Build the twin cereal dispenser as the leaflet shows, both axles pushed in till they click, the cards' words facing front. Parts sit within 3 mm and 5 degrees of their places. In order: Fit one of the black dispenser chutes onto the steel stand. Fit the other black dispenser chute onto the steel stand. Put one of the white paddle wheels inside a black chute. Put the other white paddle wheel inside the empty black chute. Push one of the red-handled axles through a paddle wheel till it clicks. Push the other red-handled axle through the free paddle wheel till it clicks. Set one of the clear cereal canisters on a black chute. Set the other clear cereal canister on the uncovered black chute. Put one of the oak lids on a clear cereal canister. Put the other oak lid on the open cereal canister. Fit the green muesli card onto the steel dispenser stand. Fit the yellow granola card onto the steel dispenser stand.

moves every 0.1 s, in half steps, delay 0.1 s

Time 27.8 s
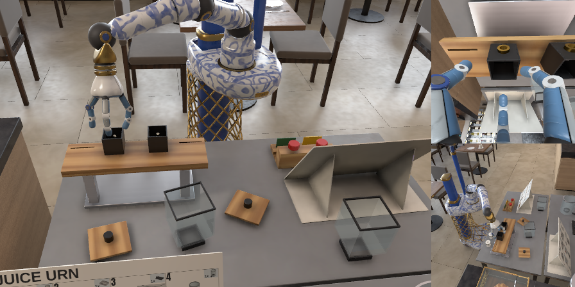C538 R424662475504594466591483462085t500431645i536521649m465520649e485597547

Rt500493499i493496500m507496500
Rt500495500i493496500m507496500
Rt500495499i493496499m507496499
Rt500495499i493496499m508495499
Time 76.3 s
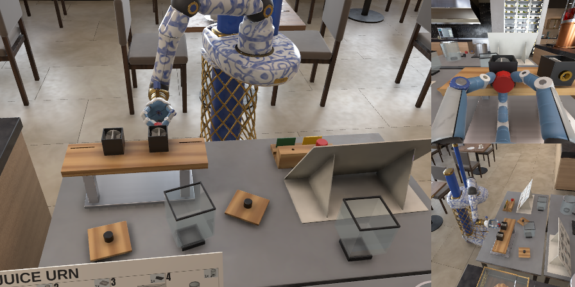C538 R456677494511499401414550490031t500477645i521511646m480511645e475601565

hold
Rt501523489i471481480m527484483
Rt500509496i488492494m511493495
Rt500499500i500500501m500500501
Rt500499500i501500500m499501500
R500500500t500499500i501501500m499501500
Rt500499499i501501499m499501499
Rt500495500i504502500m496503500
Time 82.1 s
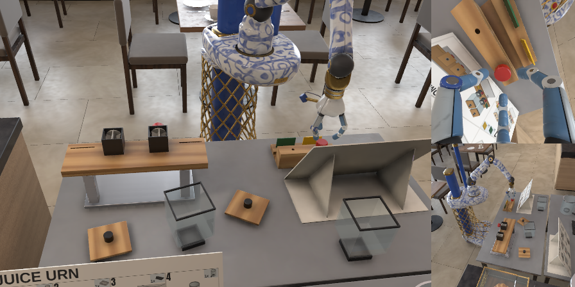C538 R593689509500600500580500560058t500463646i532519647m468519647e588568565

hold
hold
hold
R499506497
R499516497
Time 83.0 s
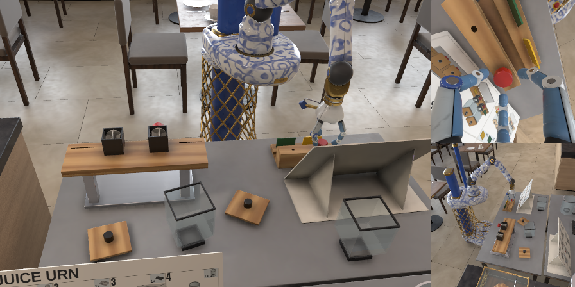C538 R593695508499600500580500560058t500463646i532519647m468519647e589572562

R500510500
hold
hold
Rt500502500i498499500m502498500
Rt500508500i493496500m507496500
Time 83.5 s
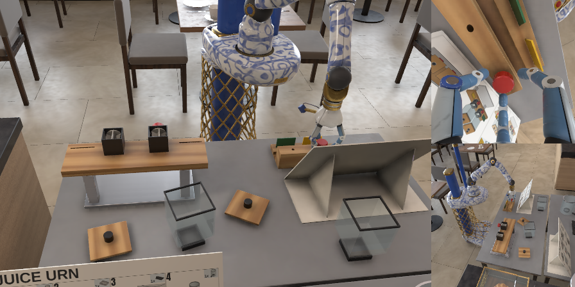C538 R593698508499600500580500560058t500463646i532519647m468519647e589574561

R500500500t500512500i490494500m510494500
Rt500512500i490494500m511494500
Rt500512500i490494500m511494500
Rt500504499i495497498m505497498
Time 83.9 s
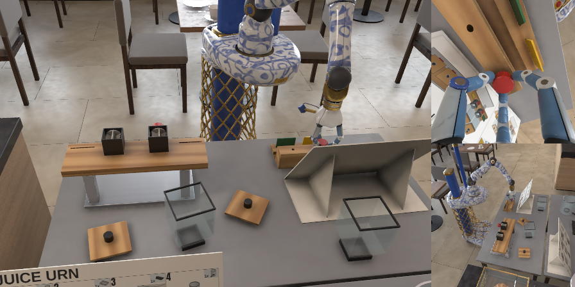C538 R593698508499600500580500560035t500475647i523513647m478513647e589574561

Rt500514493i481489490m518489490
Rt500524486i468482478m531482478
Rt500529482i464479472m536480472
Rt500528483i465480473
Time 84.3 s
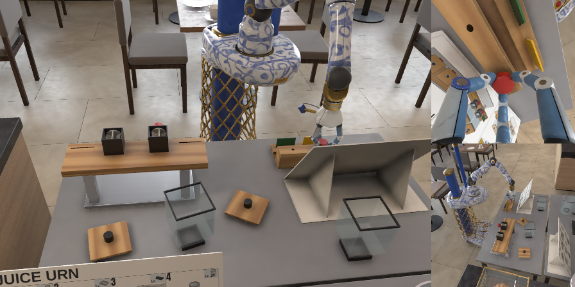C538 R593699508499600500580500560031t500478646i521512646m479512646e589574561

Ri465480474m535480473
Rt500527485
hold
R500496500
R500486500
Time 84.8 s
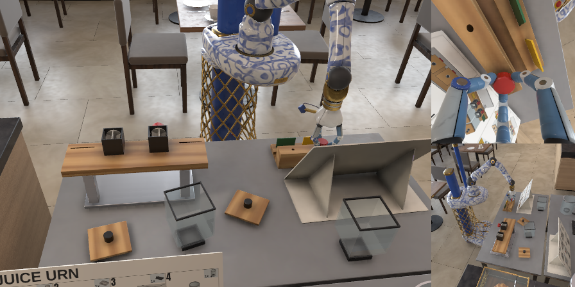C538 R593698508499600500580500560030t500478645i521512646m479512646e589574561

R500470500
R499454502
R499442502
R499432502e494466529
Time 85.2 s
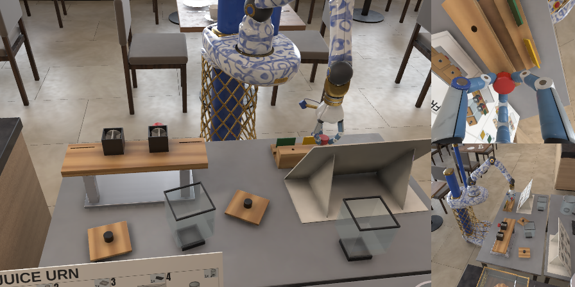C538 R593691508500600500580501560030t500478645i521512646m479512646e587568565

R500426500e493464533
R500412500e487460536
R492402497500504500500e478454538
R458408488492518497500e467450538
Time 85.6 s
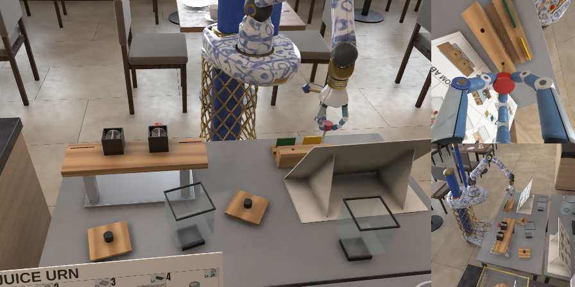C538 R593677508500600500580500560030t500478645i521512646m479512646e586562571

R424424478483534497500
R397446473478546493500
R384464470476552492500
R377476470474556489500i465479474m536481473
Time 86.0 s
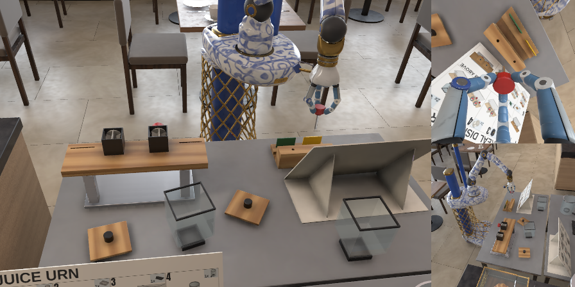C538 R580660504502599489591503541030t500478645i521513646m479512646e577551578

R377478475474556486500e444472510
R375478478474556481500e440474509
R375478481473556479500e431476509
R373478484473556476500e422478508
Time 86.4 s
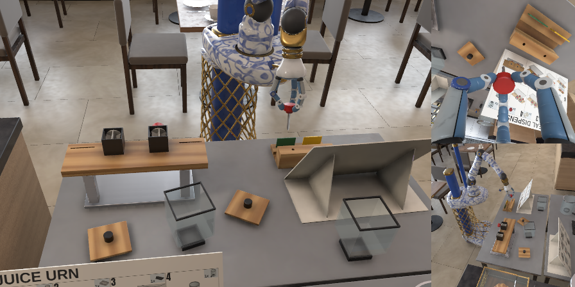C538 R554655498504595469600496501030t500478645i521512646m480512646e564545580

R375476488474554474500
R380478491476550471500
R386480494475548468500
R383480498475548465500
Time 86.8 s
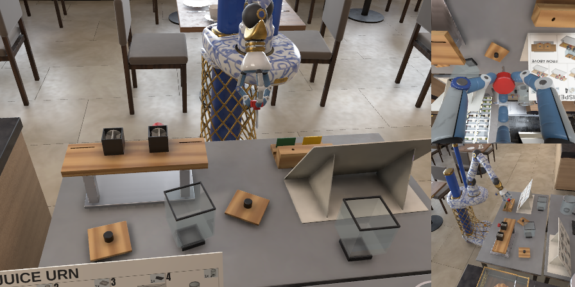C538 R528651495506586450590473466030t500478645i521512646m480512646e548541581

R379476502473548460500
R376476505473546457500
R375478507472546454500
R377478512472544450500
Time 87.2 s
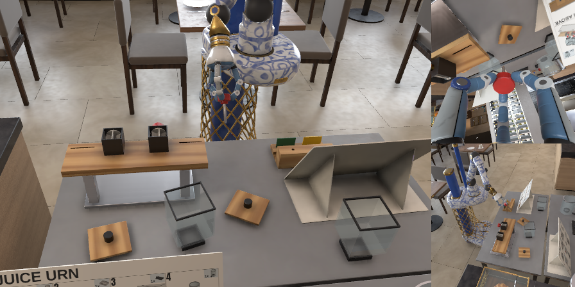C538 R503646494509573432562443446030t500478645i521512646m480512646e536542579

R377478515474540448500
R380480522473536445500
R384486524474534444500
R383494528473530441500
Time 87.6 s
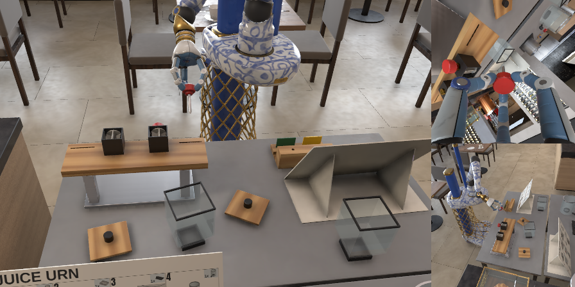C538 R477641497510555417518417447030t500478645i521512646m480512646e522548573

R385504532474526439500
R386518535474524436500t500526485i464480473
R388528539474520436500
R391542543474516436500
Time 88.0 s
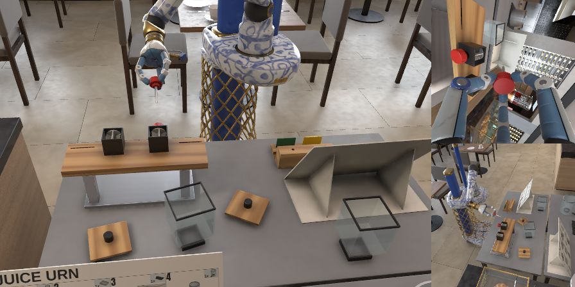C538 R452641503512534407469412464030t500478645i521512646m480512646e501560568

R397556544475514437500
R408576541479510442500
R423592537481506451500
R439608530484504462500e430636529
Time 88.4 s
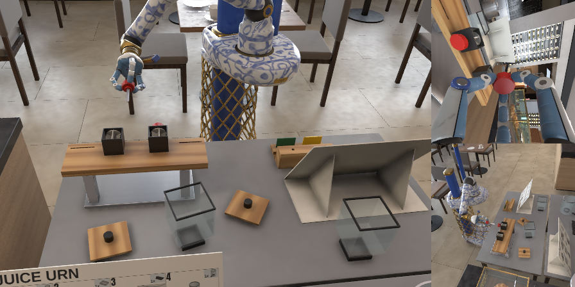C538 R431652512512513402430431482030t500478645i521512646m480512646e477583573

R455612519489502469500e449636525
R473594490492502479500
R489566465496502488500
R500534455499502494500
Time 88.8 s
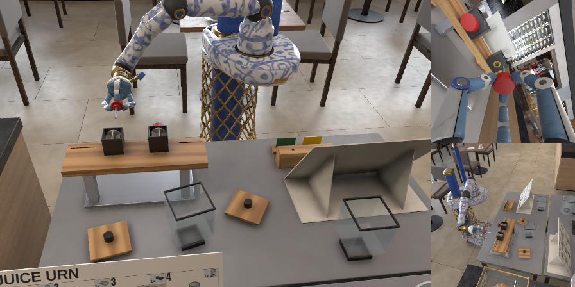C538 R420674515513500401415449489030t500478645i521512646m480512646e465614578

R506512461
R506502475
hold
hold
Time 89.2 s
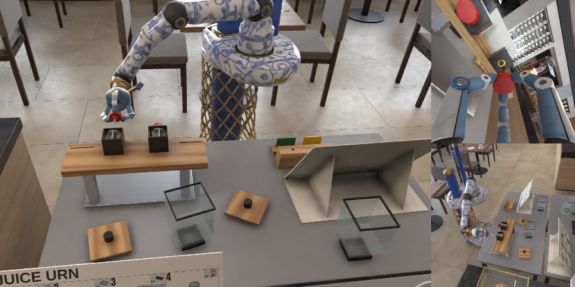C538 R420677509512499401414450490030t500478645i521512646m480512646e465616577

hold
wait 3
R501500498
R502500497
R503500495
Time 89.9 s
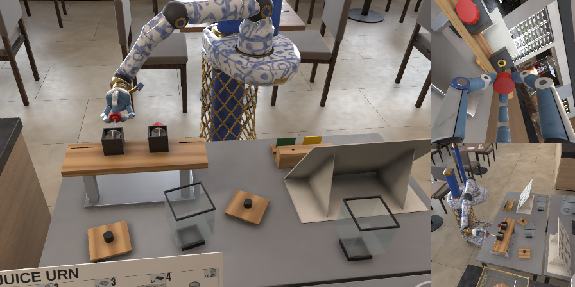C538 R420677508512500401414450490030t500478645i521512646m480512646e465615577

R504500493
R505502492503500499500
R507502493
R505502492
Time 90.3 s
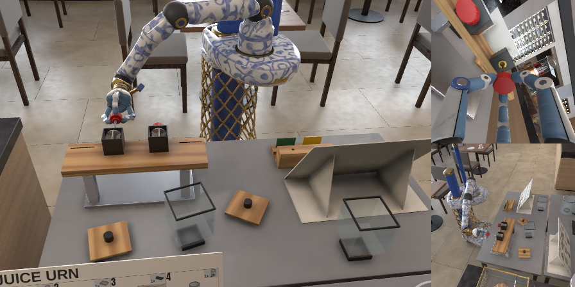C538 R421677507512500401414450489030t500478645i521512646m480512646e466615576

R505500489500502500500
R503500488t500526486i464481473
R503498488
R502500489
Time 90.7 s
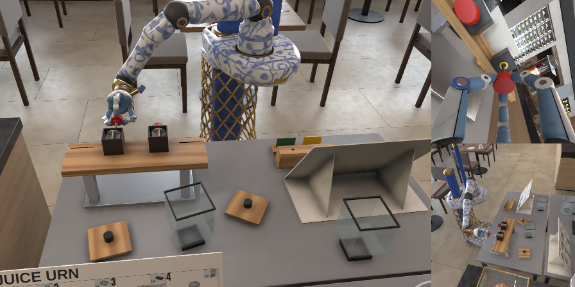C538 R422678504511501401414450490030t500478645i521513646m480512646e467615574

R502500489
R502500489
R502498489
R502500489
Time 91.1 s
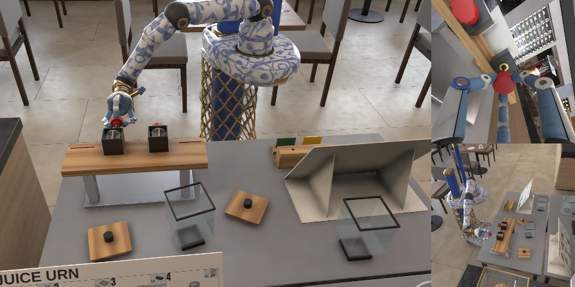C538 R422678502511501401414450490030t500478645i521513646m480512646e467615574

R501500487
R501500487
R502500489
R502500489
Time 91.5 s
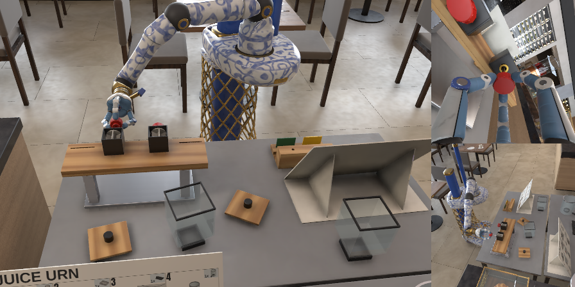C538 R423678500511501401414450490030t500478645i521513646m480512646e467615573

R503500488
R503500488
R503498488
R502498489
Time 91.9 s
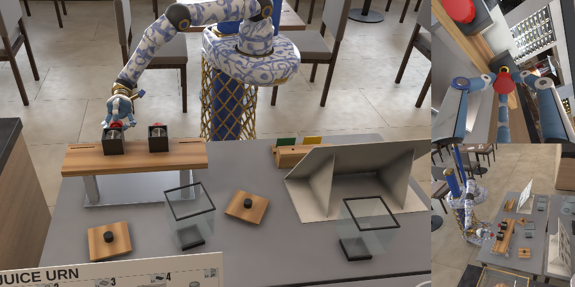C538 R423678497511501401414450490030t500478645i521513646m480512646e468616572

R500500488
R500500488
R502500489
R502500489
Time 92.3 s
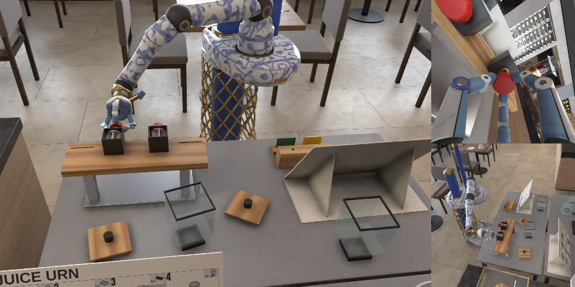C538 R423678495511501401414450490030t500478645i521513646m480512646e468616571

R502500489
R501500487
R501500487
R503500488
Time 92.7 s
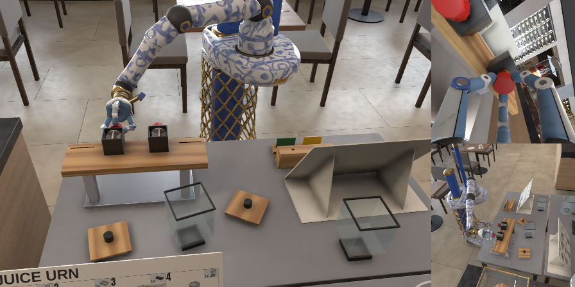C538 R423678492511501401414450490030t500478645i521513646m480512646e469617570

R502500489
R502500489
R501500487
R501500487t500525486m537481472
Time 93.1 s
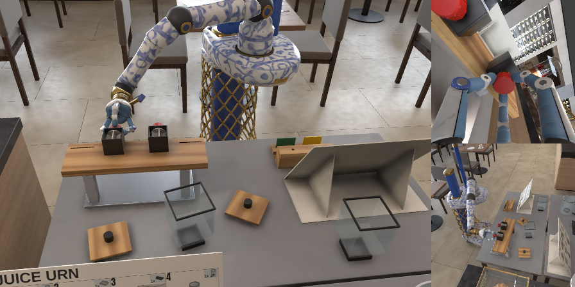C538 R424678490511501401414450490030t500478645i521513646m480512646e469618569

R502500489
R503500488
R502500485
R501502498
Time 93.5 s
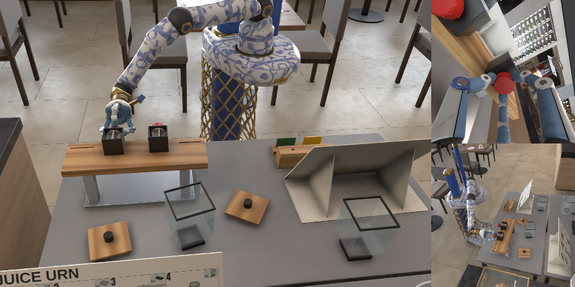C538 R424678489511501401414450490030t500479645i521513646m480512646e469618569

hold
hold
hold
R502500497
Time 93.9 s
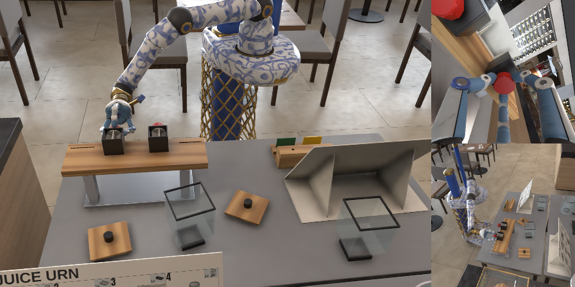C538 R424678489511501401414450490030t500479645i521513646m480512646e469618569

hold
hold
R503500499
R502500501
R501500503
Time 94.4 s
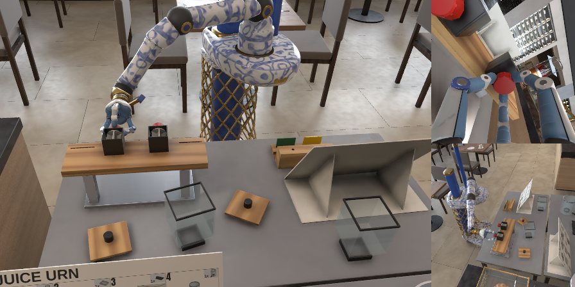C538 R424678489511501401414450490030t500479645i521513646m480512646e469617569

R501500506
R500500507
R499500509
R500500500
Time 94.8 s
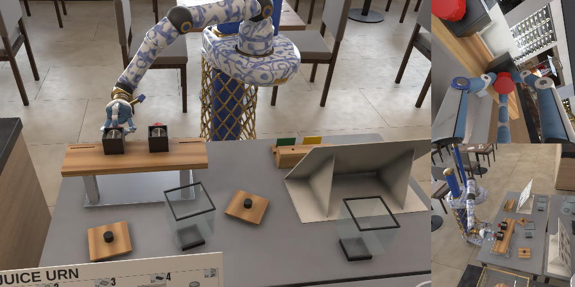C538 R424678490511501401414450490030t500479645i521513646m480512646e469617569

hold
hold
hold
hold
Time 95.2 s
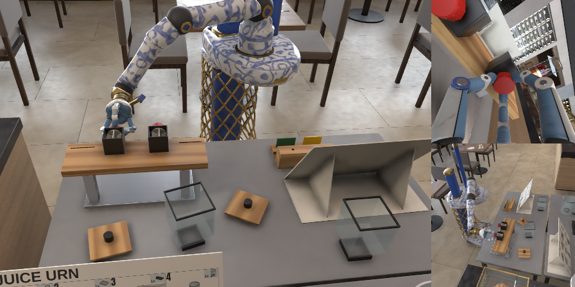C538 R424678490511501401414450490031t500478645i521513646m480513646e469617569

hold
Rt500514494i477488488m523489488
Rt500501499i497499499m503499499
Rt500499500i501500500m499500500
Rt500499500i501500500m499500500
Rt500499500i501500500m499501500
Rt500498500i501501500m499501500
Rt500492500i505503500m493504500
Rt500492501i507504500m494503500
Rt500493501i505502500m495502500
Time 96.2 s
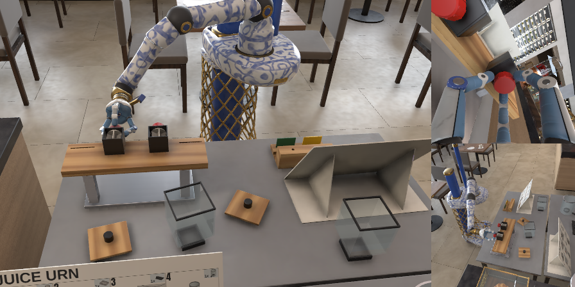C538 R424678490511501401414450490043t500471646i526515646m474516646e469617569

Ri502501500
hold
Rm499500500
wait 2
R497500512t500494500i504502500m495503500
R497498527t500489500i509505500m491506500
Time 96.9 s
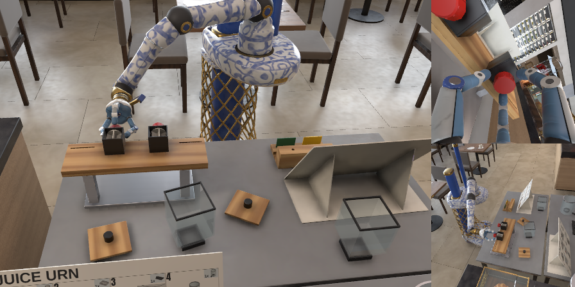C538 R424678490511501401414450490052t500466646i530517646m471517647e469617570

R500492545502500501500t500484500i513508500m487508500
R508478555504500505500t500483500i516509500m485509500
R532446532508498510500t500482500i516509500m484509500
R558416498513498513500t500482500i516509500m483509500
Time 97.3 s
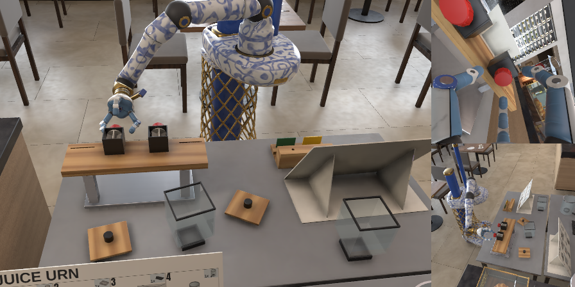C538 R424676498511502401414449490081t500450647i542524647m458524647e468611572

R576404477517498515500t500483500i516509500m484509500
R582408474520496517500t500484500i516509500m484509500
R592420470522494521500t500489500i513507499m488507499
R604436466524494522500t500492500e603390479
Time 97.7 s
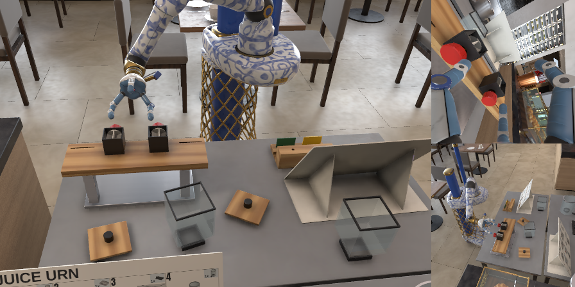C538 R438658496510514402420442483127t500428647i562536647m438536647e480584567

R613454462526492523500t500495500i503502500
R619468461527492524500t500498500
R619474461527490524500
R620476462527490524500
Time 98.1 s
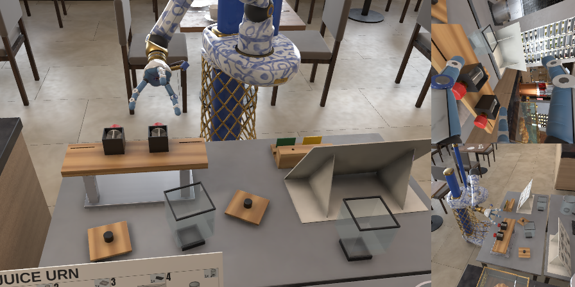C538 R464648488510536407434432467142t500420647i570540647m431540646e507559565

R618478463528488522500
R615480463528488522500
R603482468525490520500
R588484473521490515500
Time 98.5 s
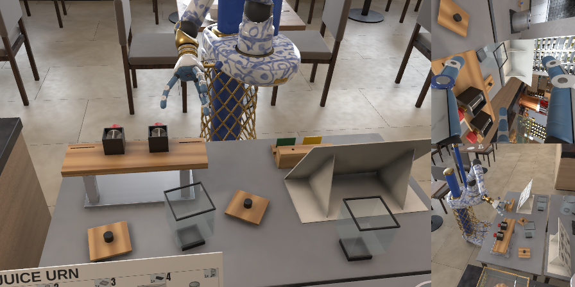C538 R486644481510552415448431451142t500420647i569540647m431540646e522551569

R562488480514492511500
R537492486510494506500
R518496495505498503500
hold
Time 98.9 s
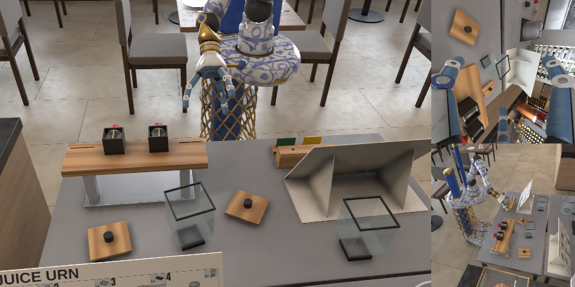C538 R500642477509563422457432440142t500420647i569540647m431540646e530547572

hold
hold
hold
B505501500
B512502500
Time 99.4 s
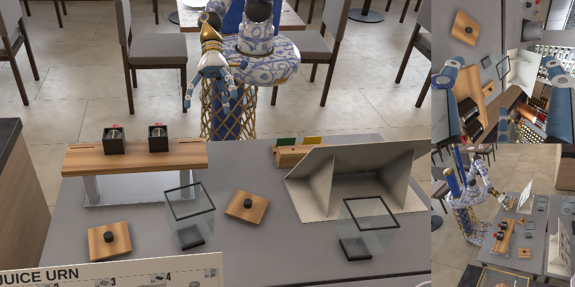C538 R500642477509563423457432440142t500420647i569540647m431540646e530546573

B521503500
R502502497 B528504501
B535505501
B539506500
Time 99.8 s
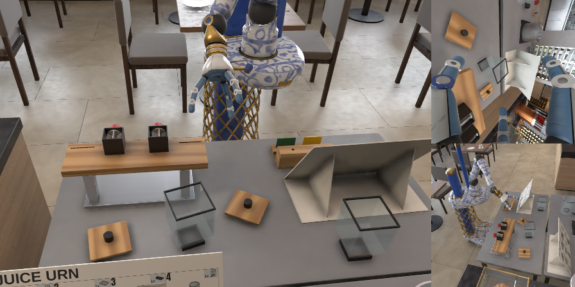C538 R505642468509563423457432440142t500420647i569540647m431540646e537546562

B542507500
B543507500
B543507500
B540506501
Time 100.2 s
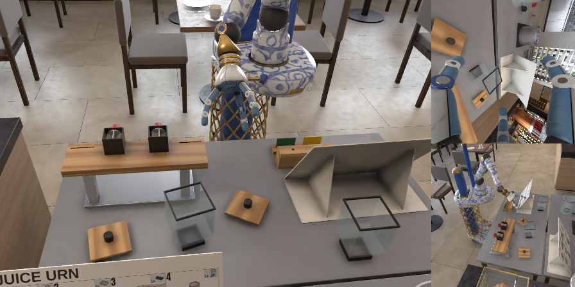C538 R514642455509563423457432440142t500420647i569540647m431540646e544546551

B535505501
R499498502 B528504500
B520504500
B512502500
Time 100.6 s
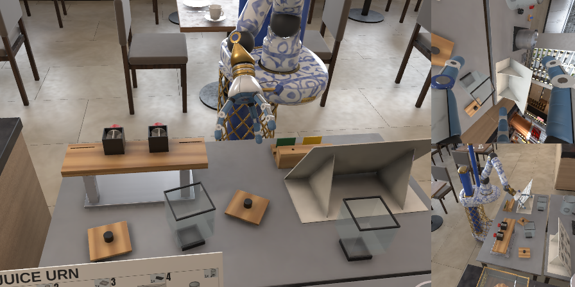C538 R522642442509563423457432440142t500420647i569540647m431540646e552546538

hold
hold
hold
hold
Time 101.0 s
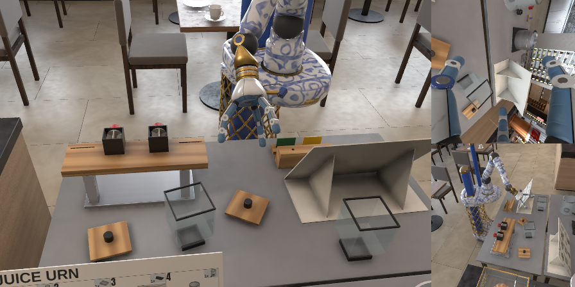C538 R523642439509563423457432440142t500420647i569540647m431540646e553546535

hold
hold
hold
hold
R512498496503498502500
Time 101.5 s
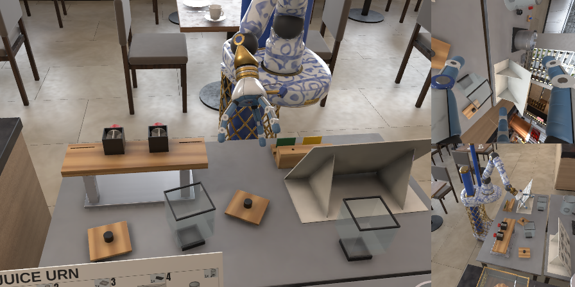C538 R523642439509563423457432440142t500420647i569540647m431540646e553546535

R529494492507496504500
R552490485511494509500
R569488480516490512500
R577486475519490512500
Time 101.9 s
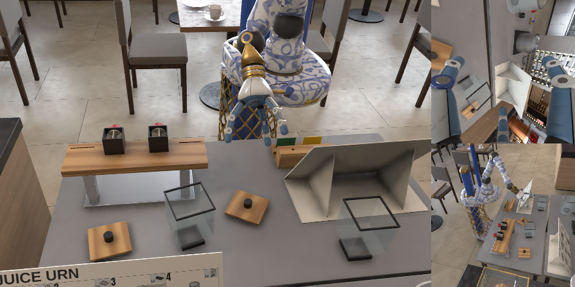C538 R531641437509568427463434434142t500420647i569540647m431540646e557545537

R577486475519490512500
R577486475518488513500
R582488474520486513500
R595490470522486514500
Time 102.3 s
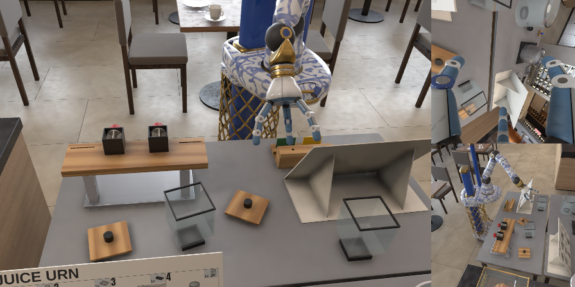C538 R545638433508577436473440425142t500420647i569540647m431540646e564545536

R608494466525484516500
R617506464528480515500e587546455
R616524462529480514500
R610548463528480513500
